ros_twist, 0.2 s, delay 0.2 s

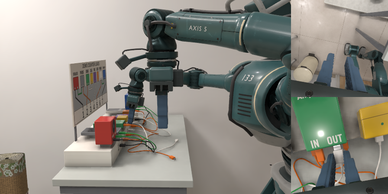R 535 -324 95, 19 0 -98, 0 -100 0, 16. L 364 330 242, 0 0 -100, 0 -100 0, 22. Base. Camera 336 993 392, 10 -99 -14, -100 -9 -3

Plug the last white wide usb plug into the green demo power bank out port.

right_twist: {linear: {x: 0.022, y: 0.000, z: 0.000}, angular: {x: 0.00, y: 0.00, z: 0.00}}
right_gripper: {position: 0.000}
left_twist: {linear: {x: 0.000, y: 0.000, z: 0.000}, angular: {x: 0.00, y: 0.00, z: 0.00}}
left_gripper: {position: 0.022}
cmd_vel: {linear: {x: -0.002, y: 0.000}, angular: {z: 0.00}}
